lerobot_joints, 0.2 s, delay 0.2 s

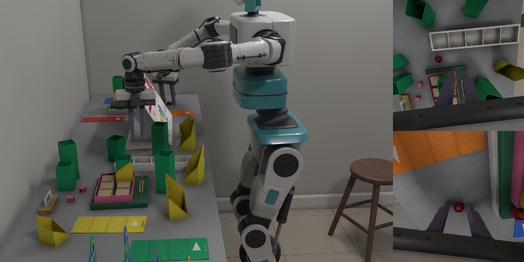R joints 83 72 -111 77 -100 70 -55, 403 -586 19, -11 -24 -97, 91 -40 0, 44. L joints 99 51 -106 89 -85 81 -51, 511 311 155, 1 0 -100, -100 -4 -1, 20. Torso joints 385. Base. Camera 395 1840 719, -5 -94 -34, -100 6 -2
{"right_j1.pos": 82.8, "right_j2.pos": 71.5, "right_j3.pos": -111.3, "right_j4.pos": 77.3, "right_j5.pos": -99.8, "right_j6.pos": 70.2, "right_j7.pos": -55.3, "right_grip.pos": 35, "left_j1.pos": 98.9, "left_j2.pos": 51.1, "left_j3.pos": -105.8, "left_j4.pos": 88.7, "left_j5.pos": -84.6, "left_j6.pos": 81.1, "left_j7.pos": -51.4, "left_grip.pos": 16, "t1.pos": 385.1, "forward.pos": 0.0, "left.pos": 0.0, "turn_left.pos": 0.0}

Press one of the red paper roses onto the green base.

{"right_j1.pos": 82.9, "right_j2.pos": 71.6, "right_j3.pos": -111.3, "right_j4.pos": 77.5, "right_j5.pos": -99.8, "right_j6.pos": 70.2, "right_j7.pos": -55.3, "right_grip.pos": 16, "left_j1.pos": 100.8, "left_j2.pos": 43.8, "left_j3.pos": -104.6, "left_j4.pos": 103.5, "left_j5.pos": -84.4, "left_j6.pos": 81.4, "left_j7.pos": -27.1, "left_grip.pos": 16, "t1.pos": 384.6, "forward.pos": -0.1, "left.pos": 0.0, "turn_left.pos": 0.0}
